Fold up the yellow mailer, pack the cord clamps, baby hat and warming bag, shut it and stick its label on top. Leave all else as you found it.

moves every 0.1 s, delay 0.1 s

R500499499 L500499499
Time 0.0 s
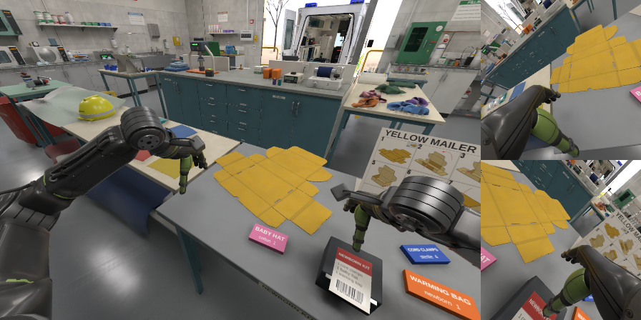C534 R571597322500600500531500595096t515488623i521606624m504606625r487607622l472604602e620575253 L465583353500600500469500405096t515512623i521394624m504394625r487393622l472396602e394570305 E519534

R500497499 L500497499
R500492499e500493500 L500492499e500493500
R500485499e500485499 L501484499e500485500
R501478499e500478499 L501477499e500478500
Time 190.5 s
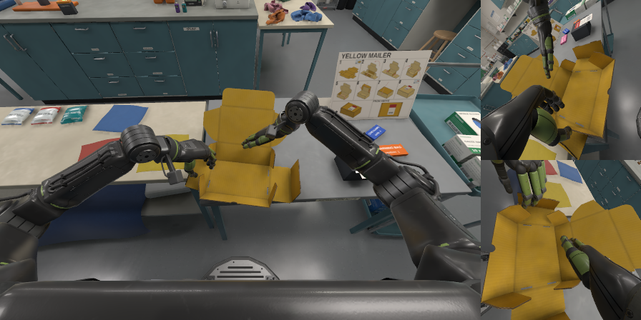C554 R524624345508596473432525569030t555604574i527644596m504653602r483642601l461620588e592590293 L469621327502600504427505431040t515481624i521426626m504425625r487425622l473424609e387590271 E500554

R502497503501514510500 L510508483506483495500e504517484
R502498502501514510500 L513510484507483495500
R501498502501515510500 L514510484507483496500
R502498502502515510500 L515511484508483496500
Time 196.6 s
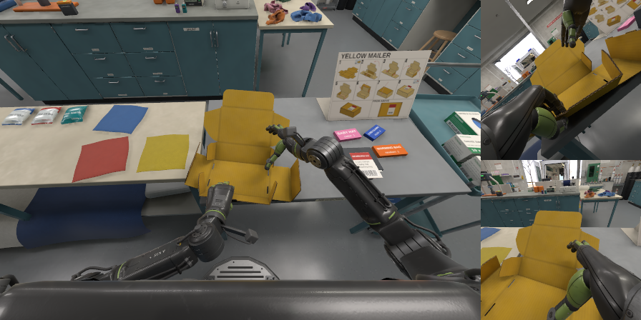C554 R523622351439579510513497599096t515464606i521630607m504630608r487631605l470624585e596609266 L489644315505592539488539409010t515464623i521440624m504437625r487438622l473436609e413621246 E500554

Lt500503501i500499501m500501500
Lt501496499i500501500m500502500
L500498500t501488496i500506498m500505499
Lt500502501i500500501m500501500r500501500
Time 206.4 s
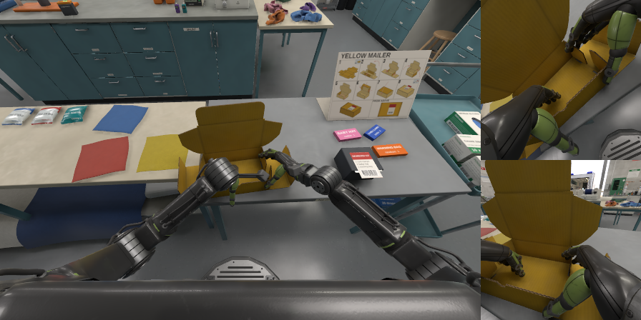C554 R523640340437578505489485598096t515486622i521607623m508608624r486607621l472602604e602609254 L492644324500598482499482402096t515511623i521395624m504394625r487394622l472398604e432620270 E500554

hold
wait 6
L500500498
L500500496499500500500e497498503
L500490496e494493512
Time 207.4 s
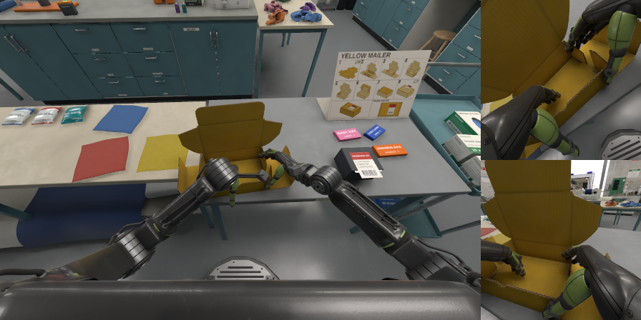C554 R523640340437578505489485598096t515486622i521607623m508608624r486607621l472602604e602609254 L492644323500598482499482402096t515512623i521394624m504394625r487394622l472396602e432620270 E500554

L499474498e498490518
L496463500500502500500
L492462501501506498500
L485466503501511497500
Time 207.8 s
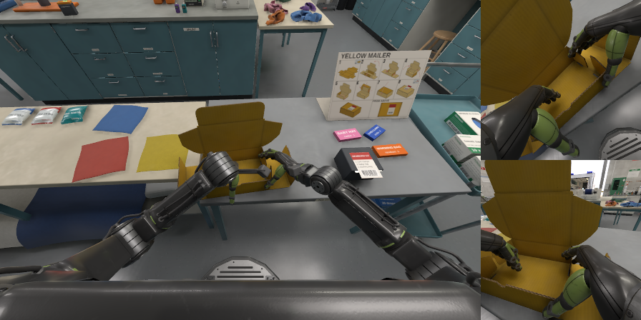C554 R523640340437578505489485598096t515486622i521607623m508608624r486607621l472602604e602609254 L491633323500598482497482402096t515512623i521394624m504394625r487394622l472396602e430616277 E500554

L479472505502515496500
L475475506502518495500
L474477506502519495500
L475477506502518495500
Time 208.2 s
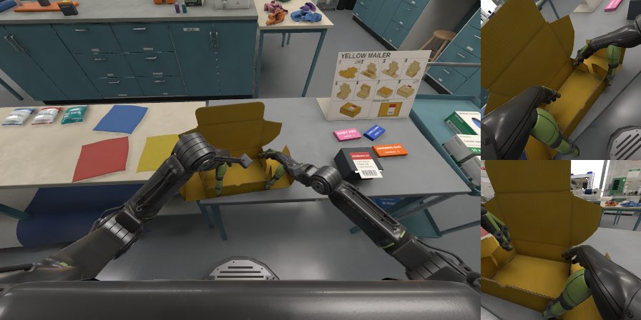C554 R523640340437578505489485598096t515486622i521607623m508608624r486607621l472602604e602609254 L483621325502599484474485405096t515512623i521394624m504394625r487394622l472396602e419611278 E500554

L476477506503518494500
L476480506503518494500
L476485505504517494500
L478492505505515493500
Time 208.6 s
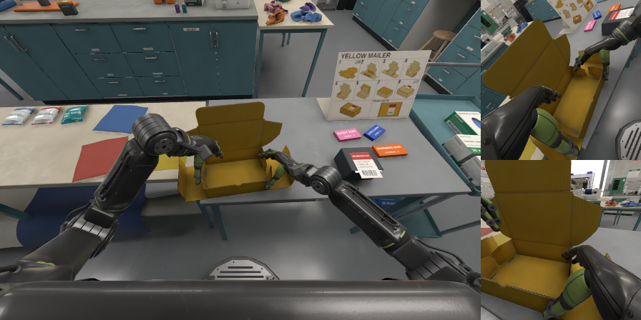C554 R523640340437578505489485598096t515486622i521607623m508608624r486607621l472602604e602609254 L473612328507599487448492415096t515512623i521394624m504394625r487394622l472396602e407607276 E500554

L479498504506514492500
L480505504508513491500
L481511503510512490500
L482516503510511490500
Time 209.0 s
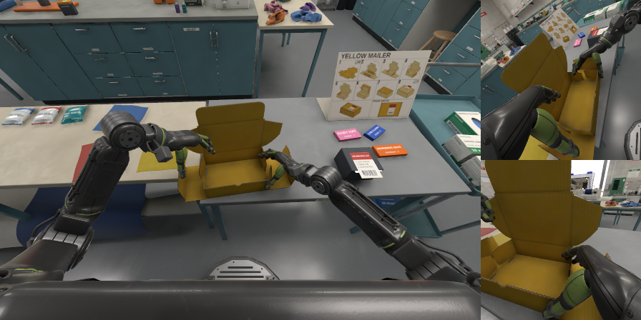C554 R523640340437578505489485598096t515486622i521607623m508608624r486607621l472602604e602609254 L464612331517598495432508427096t515512623i521394624m504394625r487394622l472396602e399607265 E500554

L483517503510511489500
L483518504511511489500
L483518504511510489500
L483518503511510490500
